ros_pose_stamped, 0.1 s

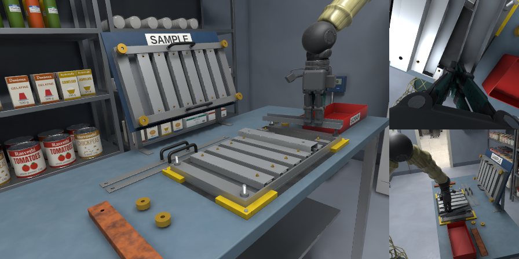R 618 -302 85, 0 0 -100, -19 -98 0, 1. Base. Camera 577 499 295, 48 -83 -29, -87 -48 -8
pose: {position: {x: 0.6181, y: -0.3016, z: 0.0849}, orientation: {x: 0.995, y: -0.097, z: 0.001, w: 0.002}}
gripper: {position: 0.0010}
base: {forward: 0.0000, left: 0.0000, turn_left: 0.000}

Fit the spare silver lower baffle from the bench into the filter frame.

pose: {position: {x: 0.6338, y: -0.2870, z: 0.0699}, orientation: {x: 0.986, y: -0.169, z: 0.002, w: -0.002}}
gripper: {position: 0.0000}
